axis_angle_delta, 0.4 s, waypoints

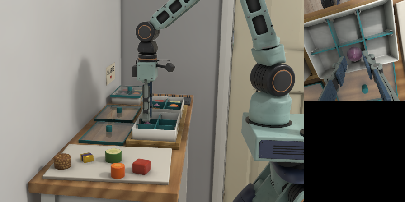R 437 -30 83, 0 0 -100, 6 100 0, 40. Base. Camera 333 1313 459, 6 -97 -24, -100 -7 1

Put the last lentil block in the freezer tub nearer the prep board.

position: 3.0 4.5 2.6; rotation: 0.01 -0.01 1.00 12.8; gripper: 6.1
